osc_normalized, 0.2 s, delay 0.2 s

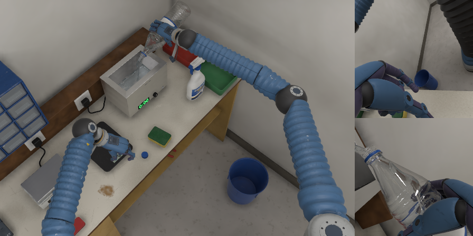R 1030 -638 1034, 42 -30 -85, 91 16 39, 85, tips 15 -4 145, 22 100 141, 6 91 143, -10 97 138. L 760 -89 976, 0 0 -100, 76 65 0, 33, tips 15 -7 144, 15 -75 143, 6 -35 79, -9 -32 70. Camera 218 196 2272, 33 -38 -86, -75 -66 1

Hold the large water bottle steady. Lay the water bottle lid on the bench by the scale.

[-0.002, -0.001, 0.010, -0.024, -0.002, 0.001, -0.21, 0.000, 0.000, 0.000, 0.000, 0.000, 0.000, 0.000, 0.000, 0.000, 0.000, 0.000, 0.000, 0.000, 0.000, 0.000, 0.000, 0.000, 0.000, 0.45, 0.000, 0.000, 0.000, 0.000, 0.000, 0.000, 0.000, 0.000, 0.000, 0.000, 0.000, 0.000]
